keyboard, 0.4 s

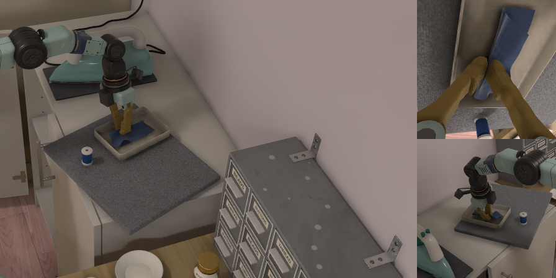R -88 1192 1294, 16 98 -15, 66 -22 -72, 1. Camera 1233, 7 68 73, 99 -11 0

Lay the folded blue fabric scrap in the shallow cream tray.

> a1 r2 z16
